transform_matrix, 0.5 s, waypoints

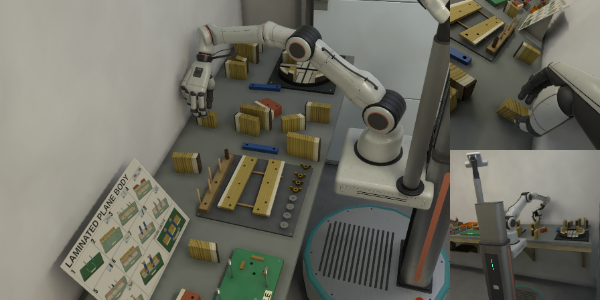R 744 -40 945, 0 0 -100, 11 99 0, 36, tips 21 38 177, 34 95 178, 9 95 178, -14 57 94, -30 56 85. Base. Camera 51 1382 2164, 30 -67 -68, -94 -32 -9
matrix: -0.994 0.113 -0.002 0.744 0.113 0.994 0.000 -0.040 0.002 0.000 -1.000 0.945; gripper: 0.036; thumb: 0.021 0.038 0.177; index: 0.034 0.095 0.178; middle: 0.009 0.095 0.178; ring: -0.014 0.057 0.094; little: -0.030 0.056 0.085
base: 0.000 0.000 0.000

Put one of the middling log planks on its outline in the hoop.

matrix: -0.994 0.114 0.002 0.744 0.114 0.994 0.000 -0.040 -0.002 0.000 -1.000 0.935; gripper: 0.031; thumb: 0.021 0.041 0.177; index: 0.034 0.091 0.178; middle: 0.009 0.091 0.178; little: -0.030 0.055 0.084
